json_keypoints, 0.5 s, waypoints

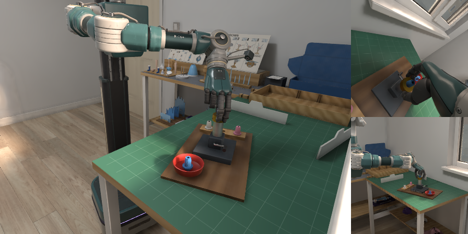R 631 105 939, -1 1 -100, 83 -56 -1, 39, tips 14 19 125, 24 74 125, 5 74 125, -10 43 56, -22 42 51. Camera 1063 -342 1179, -77 51 -39, 54 84 4
{"arm": {"points": [632.7, 103.4, 1058.7, 606.8, 121.1, 939.1, 656.2, 88.0, 938.3], "thumb": [14.4, 19.3, 124.5], "index": [24.4, 73.6, 125.5], "middle": [5.3, 73.8, 125.1], "ring": [-10.0, 42.9, 55.9], "little": [-21.9, 42.0, 50.8]}}

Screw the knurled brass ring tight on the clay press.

{"arm": {"points": [632.2, 100.5, 1060.5, 599.3, 87.1, 940.7, 661.7, 118.7, 940.4], "thumb": [14.5, 13.9, 124.5], "index": [23.5, 78.5, 125.5], "middle": [6.3, 79.8, 125.1], "ring": [-10.0, 40.6, 62.2], "little": [-21.6, 40.7, 57.5]}}
